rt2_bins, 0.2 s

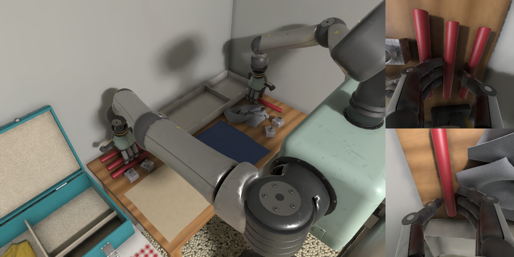R 576 -508 22, -1 -16 -99, 4 99 -16, 30, tips 0 -25 145, 23 23 146, 0 23 146, -23 23 146. L 738 179 27, 12 0 -99, 99 0 12, 28, tips 0 24 145, 23 -22 146, 0 -22 146, -23 -22 146. Base. Camera -5 495 886, 53 -50 -69, -70 -71 -3

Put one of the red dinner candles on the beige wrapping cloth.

0 128 128 128 128 128 128 198 128 130 128 128 128 129 128 128 129 128 128 129 128 128 128 128 128 128 205 128 126 127 128 129 128 128 129 128 128 129 128 128 128 128
